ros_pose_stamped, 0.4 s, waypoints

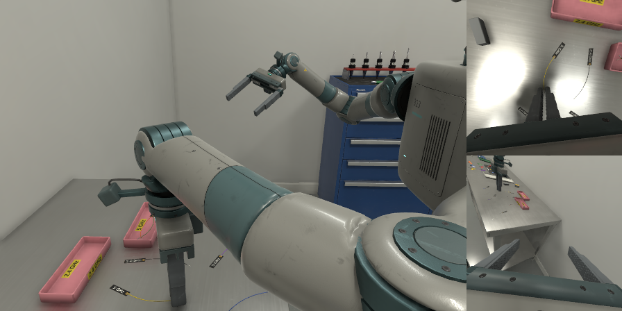R 529 -459 180, 67 56 -49, 72 -65 25, 128. L 634 265 12, 0 0 -100, 31 -95 0, 8. Camera 528 682 425, 3 -93 -36, -100 -3 0
right_pose: {position: {x: 0.5294, y: -0.4587, z: 0.1798}, orientation: {x: -0.760, y: -0.408, z: -0.495, w: 0.103}}
right_gripper: {position: 0.1280}
left_pose: {position: {x: 0.6338, y: 0.2649, z: 0.0120}, orientation: {x: -0.988, y: -0.154, z: 0.000, w: 0.001}}
left_gripper: {position: 0.0077}

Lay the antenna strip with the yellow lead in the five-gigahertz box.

right_pose: {position: {x: 0.5296, y: -0.4587, z: 0.1796}, orientation: {x: -0.760, y: -0.408, z: -0.495, w: 0.102}}
left_pose: {position: {x: 0.6340, y: 0.2650, z: 0.0113}, orientation: {x: -0.988, y: -0.155, z: 0.000, w: 0.001}}
left_gripper: {position: 0.0047}
